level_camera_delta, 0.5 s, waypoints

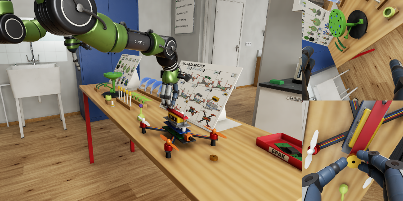R 77 239 781, -1 100 -2, -56 -2 -83, 15, tips 0 -17 145, 12 15 146, -12 15 146. L -389 83 1196, 21 70 68, -21 72 -66, 126, tips 0 75 145, 12 -74 147, -12 -74 147. Base. Camera 1148, 0 27 96, 100 1 0

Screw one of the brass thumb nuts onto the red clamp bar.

R500484500500490500501t500499500i500501500m500501500 L500500500500500500500 B500500500
